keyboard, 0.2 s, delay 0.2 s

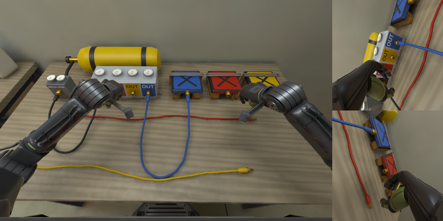R 335 473 386, 42 89 17, -38 0 92, 32, tips 15 23 124, 24 70 125, 6 71 125, -10 40 66, -21 39 59. L -219 471 399, -42 89 18, -38 1 -92, 33, tips 15 -23 124, 24 -71 125, 6 -71 125, -10 -41 66, -21 -39 59. Base. Head 0 53. Camera 1417, 0 80 60, 100 0 0

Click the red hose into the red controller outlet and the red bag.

R> d12 f9 s2 e8 L> a6 f9 s2 q8
